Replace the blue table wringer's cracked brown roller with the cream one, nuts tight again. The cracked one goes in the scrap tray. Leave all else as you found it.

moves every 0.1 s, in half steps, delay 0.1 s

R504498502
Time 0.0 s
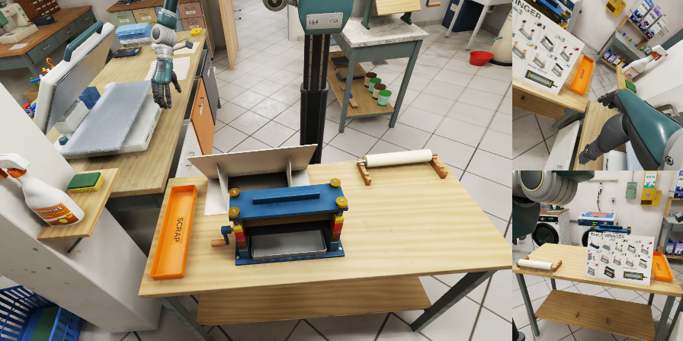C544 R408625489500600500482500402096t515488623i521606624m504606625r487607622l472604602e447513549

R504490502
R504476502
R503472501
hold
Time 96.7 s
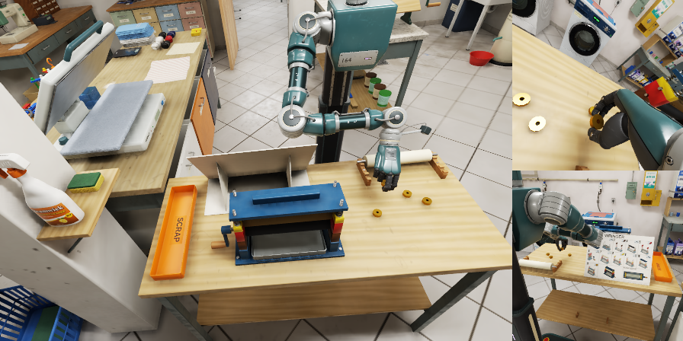C544 R599681402499600498477498403023t515528624i524565625m506566625r490542558l478541552e523634442

R515566503e518522514
R504542501
R500528502500500500500
R500518502
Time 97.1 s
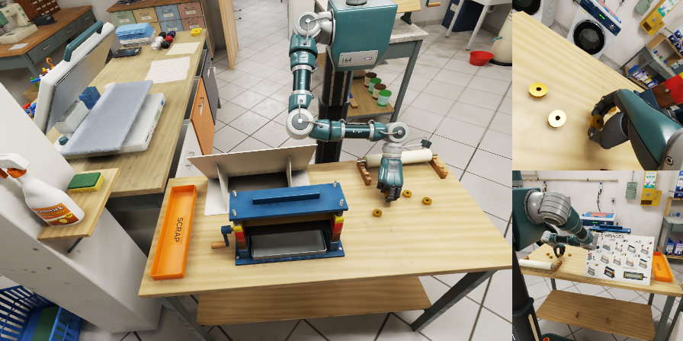C544 R604695402500600498478498403023t515528624i524565625m506566625r490542558l478541553e528639444

R502514502
R502508502
R500504502
hold
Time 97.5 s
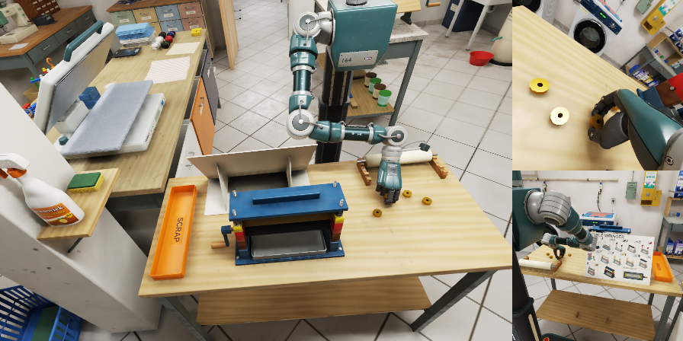C544 R604698402500600498478498403023t515528624i524565625m506566625r490542558l478541552e528640445

hold
Rt500503499i500499500m500499500
Rt499500500i500499500m500499500
Rt500499500i500501500m500501500
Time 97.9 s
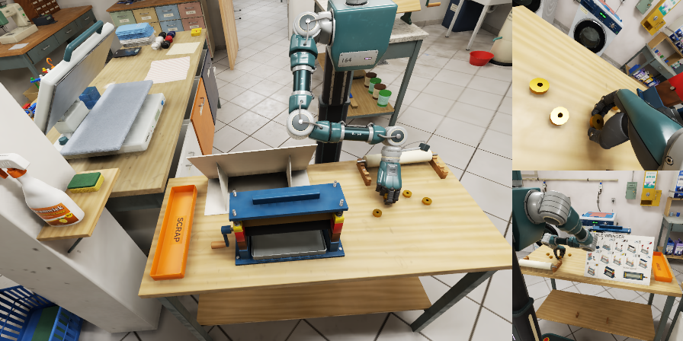C544 R604698403500600498478498403023t515528624i524565625m506567625r490542558l478541553e528640445

Rt500498500i500502500m500502500
Rt500497500i500502500m500502500
Rt500496500i500503500m500503500
Rt499492501i500504500m500504500r500499502l500499502
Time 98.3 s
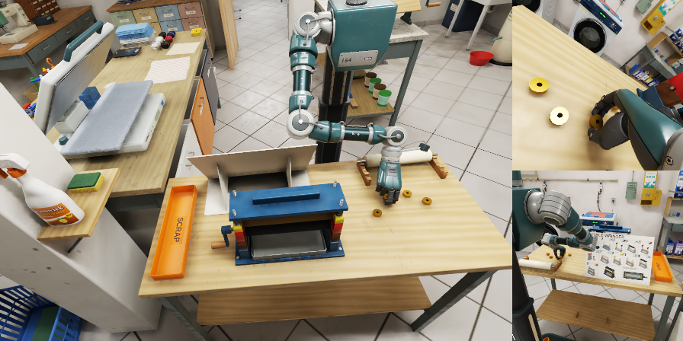C544 R603698402500600498478498403026t515527624i524568625m506569625r490542558l478541553e528640445

Rt499492501i500504500r500497503l501498503
Rt499492500r500499506l501498503
Rt500493500r500500505l501498503
R502496502i500501500l500500502
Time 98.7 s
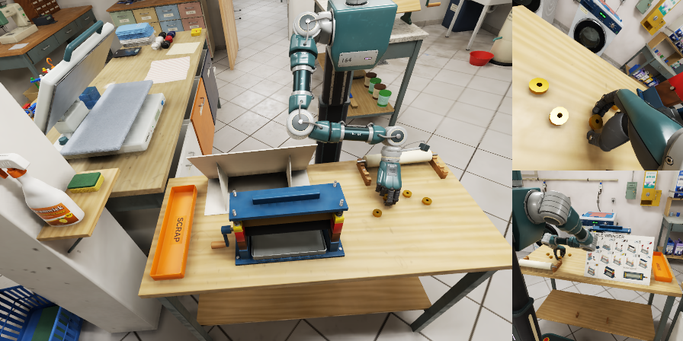C544 R603698402500600498478498403036t515521624i524572625m506573625r490540561l479539555e528640445

R502488502r500500502l500500502
R502478500t500500501r500500502
R500470500t500503500l500500501
R500456502t500496500i500507500m500508500l500501501
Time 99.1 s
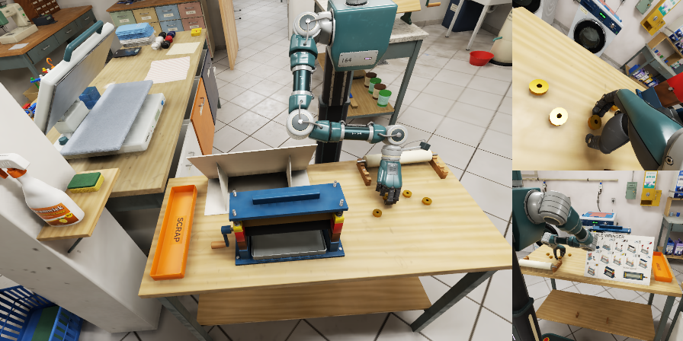C544 R603696403500600498478498403041t515517624i524573625m506573625r490540565l479538558e528640445

R500436502t500490500i500513500m500513500e494478481
R496414499t500485500i500517500m500517500e490468476
R488396494t500483500i500517500m500517500e486460473
R475388489t500483499i500517500m500517500e473456473
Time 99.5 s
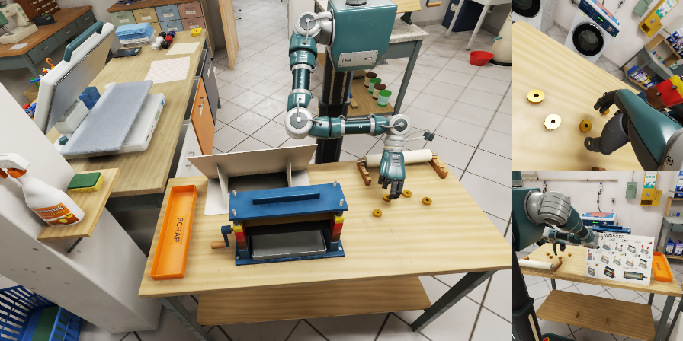C544 R603684402500600498478498403063t515508625i524586625m506586625r490540566l478539559e526636442

R460388485500498500500t500485498m500515500e462452476
R444394478500494500500i500508499e445450484
R432400472500492500500e432448491
R421408467500492498500e420448502
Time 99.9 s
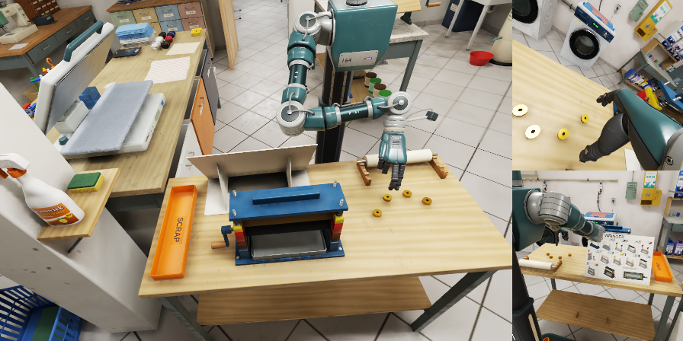C544 R595662399500600498480498402096t515489623i524604625m506605626r490540566l478539559e519626437

R410414465500492498500e414448511
R403418462500492498500e410448520
R401422461502490498500e415448525
R400428459502492498500e417452533
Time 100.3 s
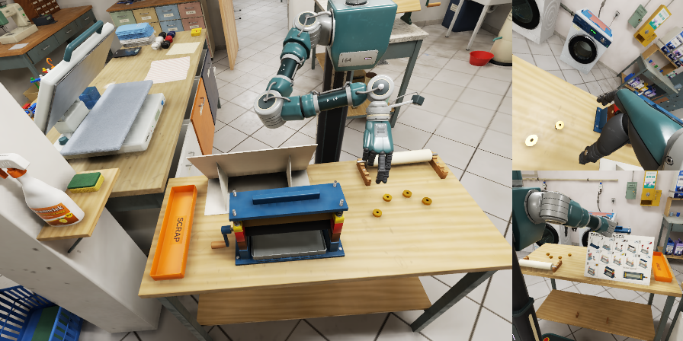C544 R580646393502600497485498401096t515488623i524604625m506606626r490540566l478539559e502616439

R396436458500492498500
R394448456500492498500
R389460455500492498500
R385472454500492498500
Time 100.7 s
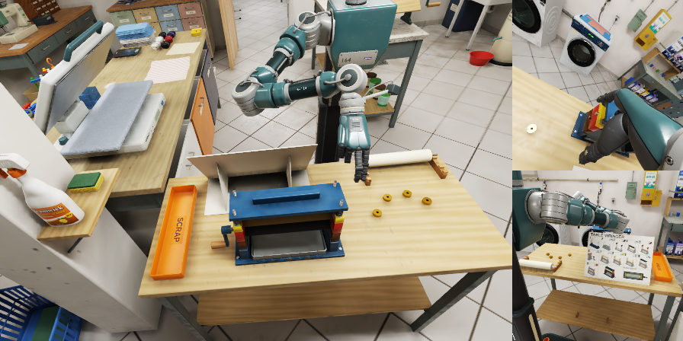C544 R556631383504600498492498400096t515488623i524604625m506606626r490540566l478539559e486607447

R383482453500490498500
R380490451500490498500
R378496450500492498500e462482541
R383500453500492498500
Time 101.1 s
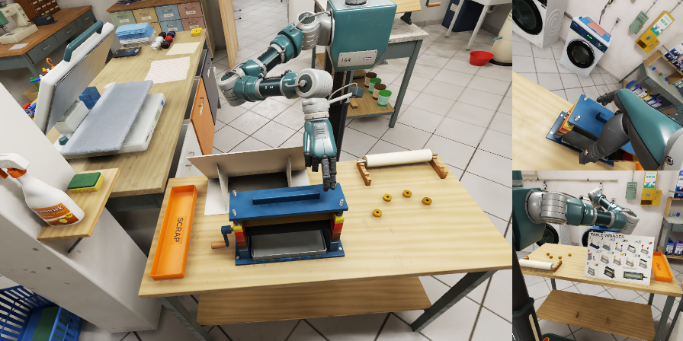C544 R535627374506600498498499400096t515488623i524604625m506606626r490540566l478539559e475603457

R396506458498492498500
R425518470
R460530485
R487528497
